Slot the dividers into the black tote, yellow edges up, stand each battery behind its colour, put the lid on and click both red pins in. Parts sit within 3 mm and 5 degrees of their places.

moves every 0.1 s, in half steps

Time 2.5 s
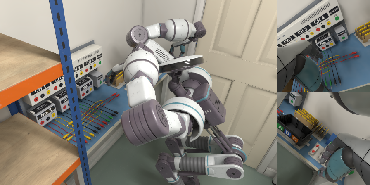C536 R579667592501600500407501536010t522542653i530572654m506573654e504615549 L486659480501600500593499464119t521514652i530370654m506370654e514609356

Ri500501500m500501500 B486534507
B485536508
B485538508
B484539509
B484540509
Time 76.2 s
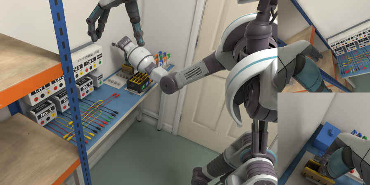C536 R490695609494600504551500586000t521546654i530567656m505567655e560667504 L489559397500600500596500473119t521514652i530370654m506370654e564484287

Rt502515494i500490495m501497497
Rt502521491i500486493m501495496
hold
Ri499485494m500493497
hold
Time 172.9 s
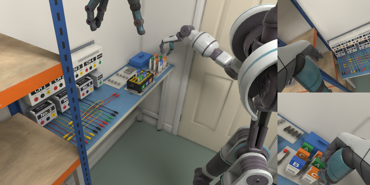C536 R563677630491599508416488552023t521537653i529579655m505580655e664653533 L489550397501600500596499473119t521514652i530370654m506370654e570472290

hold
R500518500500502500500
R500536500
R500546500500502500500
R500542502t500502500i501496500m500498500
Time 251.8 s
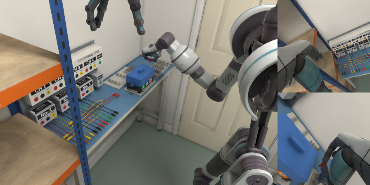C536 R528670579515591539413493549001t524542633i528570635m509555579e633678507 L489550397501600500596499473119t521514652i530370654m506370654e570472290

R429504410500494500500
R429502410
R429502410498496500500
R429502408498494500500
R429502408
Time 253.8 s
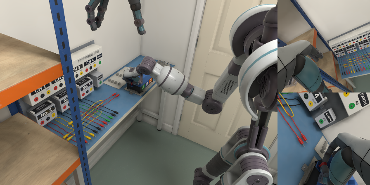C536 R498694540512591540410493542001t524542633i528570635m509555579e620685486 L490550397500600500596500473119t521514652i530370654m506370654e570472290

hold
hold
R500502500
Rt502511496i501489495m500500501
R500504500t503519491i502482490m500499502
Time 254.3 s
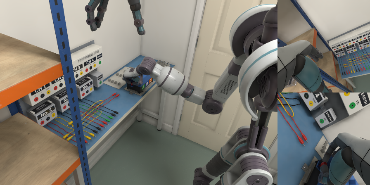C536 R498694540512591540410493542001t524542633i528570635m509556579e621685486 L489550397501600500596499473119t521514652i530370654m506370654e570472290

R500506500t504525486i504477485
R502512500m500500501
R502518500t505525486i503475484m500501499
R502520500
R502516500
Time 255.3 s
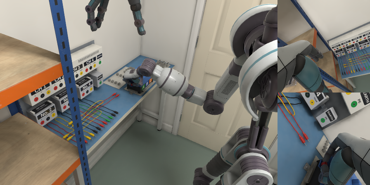C536 R499696540511591540410492542000t524543633i527571636m509556579e622686485 L490550397501600500596500473119t521514652i530370654m506370654e570472290

hold
hold
R502512500t504524487i505476485
R500504498t503520490i504480488m500500499
R500500498t502516492i503483490
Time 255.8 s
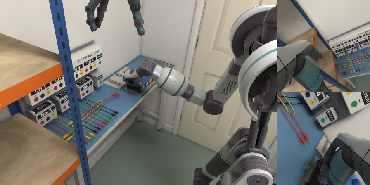C536 R499696540512591540410493543000t524543633i527571636m509556579e622686485 L489551397501600500596499473119t521514652i530370654m506370654e570472290

R500498498t502514494i503485492
Rt502512494i502486492
Rt502511495i499487493
Rt502510495i499488494
Ri499489494
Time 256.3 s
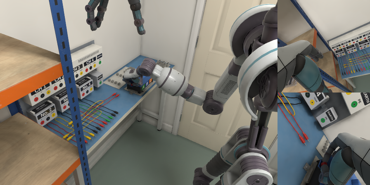C536 R499696539512591540410493542000t523543633i527571636m509556578e621686485 L489550397500600500596500473119t521514652i530370654m506370654e570472290

Rt502509495
Ri502490495
Rt502507497i502492496
Rt501503499i501497499
R502502500t499500500i500501500
Rt499499500
R500502498t500499500i499501500
R498490496t500499500
R497472490t501499500i500501500
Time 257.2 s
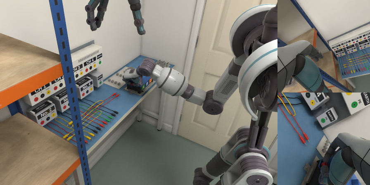C536 R499695539512591540410493542004t523541634i527573637m509556578e621686485 L489550397501600500596500473119t521514652i530370654m506370654e570472290

R492444475t500495500i499505499m500500502
R490422457t501499500i500502499m500499507
R503410445t501497500i500504499m500498509
R518408442t501495500i500505500m500498509
R525416445t500491500i499509499m500500507
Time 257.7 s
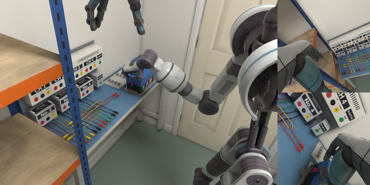C536 R499676528512591540410493542009t524537634i526578635m509554587e614685483 L489550397501600500596499473119t521514652i530370654m506370654e570472290

R522430456t500489501i498510500m500500505
R512460475t500488502i498511499m500500504
R503486492t497489507i498511504
Rt498490510i498509508
R500502500t497495507i498506508
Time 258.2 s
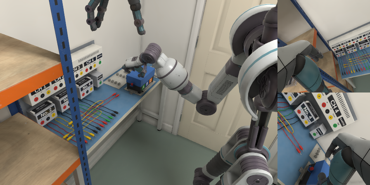C536 R502666522512591540410493542034t522520640i524595639m509554593e610685482 L489550397501600500596499473119t521514652i530370654m506370654e570472290

Rt500497503i499504506
hold
Rt501500500
hold
hold
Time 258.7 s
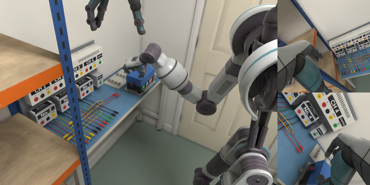C536 R502666522512591540410493543038t522518643i523599645m509554593e610685482 L489550397501600500596500473119t521514652i530370654m506370654e570472290

hold
R502500500
hold
hold
hold
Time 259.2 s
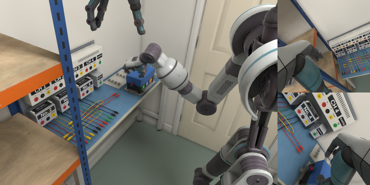C536 R502666522512591540410493543038t522518643i523599645m509554593e610685482 L489550397501600500596500473119t521514652i530370654m506370654e570472290

hold
hold
hold
hold
hold
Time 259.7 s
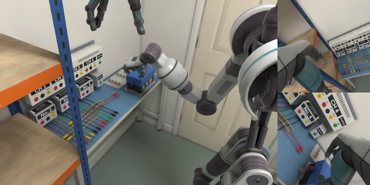C536 R502666522512591540410493543038t522518643i523599645m509554593e610685482 L489550397501600500596499473119t521514652i530370654m506370654e570472290

done
